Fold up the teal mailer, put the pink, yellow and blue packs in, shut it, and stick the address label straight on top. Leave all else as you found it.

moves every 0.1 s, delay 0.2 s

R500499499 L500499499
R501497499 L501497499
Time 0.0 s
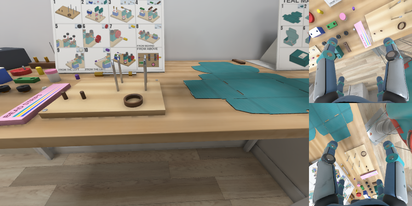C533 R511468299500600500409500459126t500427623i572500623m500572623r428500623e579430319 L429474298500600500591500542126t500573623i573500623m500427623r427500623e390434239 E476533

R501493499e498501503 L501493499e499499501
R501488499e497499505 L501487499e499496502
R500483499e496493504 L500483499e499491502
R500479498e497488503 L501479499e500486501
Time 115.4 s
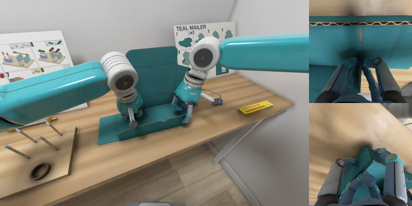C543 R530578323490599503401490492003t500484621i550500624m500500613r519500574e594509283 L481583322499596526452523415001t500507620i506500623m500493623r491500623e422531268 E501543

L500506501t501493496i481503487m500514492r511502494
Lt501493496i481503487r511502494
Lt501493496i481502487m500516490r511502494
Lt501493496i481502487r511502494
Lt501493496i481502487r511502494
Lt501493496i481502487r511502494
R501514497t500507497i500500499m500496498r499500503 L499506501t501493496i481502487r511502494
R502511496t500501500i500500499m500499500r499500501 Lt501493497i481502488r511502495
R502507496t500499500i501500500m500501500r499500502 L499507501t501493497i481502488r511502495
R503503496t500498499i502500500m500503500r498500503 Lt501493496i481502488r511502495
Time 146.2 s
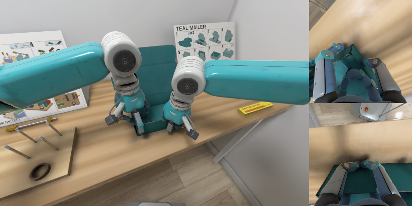C543 R520585310496599511413491548001t500493623i508500623m500507623r493500622e588519277 L485574310499600505413502451036t500512625i556500623m500463626r517500579e422526273 E501543

hold
Lt500498500
L498501500t500497501
Lt500496501
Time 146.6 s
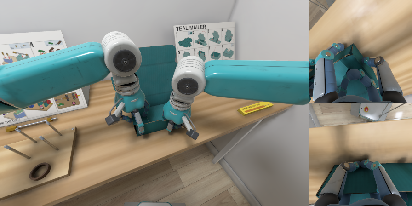C543 R520585310496599511413491548001t500493623i508500623m500507623r493500622e588519277 L485574310499600505413502451036t500513623i556500623m500463626r517500579e422526273 E501543

hold
Lt500497500m500508499
Lt500498499m500512499
Lt500499497
Lt500500496
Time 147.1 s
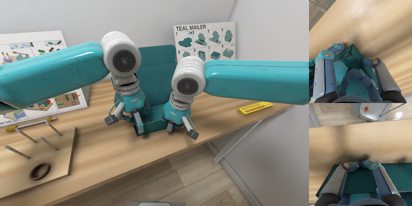C543 R520585310496599511413491548001t500493623i508500623m500507623r493500622e588519277 L485574310499600505413502451034t500511624i556500623m500463626r517500579e422526273 E501543

Lt500500495
Lt500501497m500511498
Lt500500499
Lt500499502
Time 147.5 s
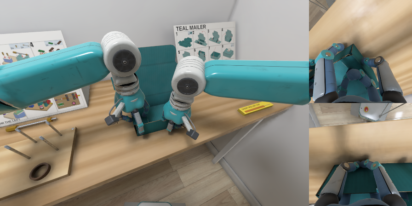C543 R520585310496599511413491548001t500493623i508500623m500507623r493500622e588519277 L485574310499600505413502451035t500512620i556500623m500464627r517500579e422526273 E501543

hold
hold
hold
Lt500500501m500508498
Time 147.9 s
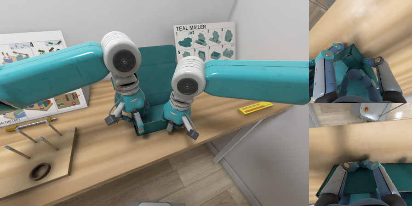C543 R520585310496599511413491548001t500493623i508500623m500507623r493500622e588519277 L485574310499600505413502451035t500512622i556500623m500464627r517500579e422526273 E501543

Lt500499502m500513498
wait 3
Lt500498498
Lt500498497
Lt500499496
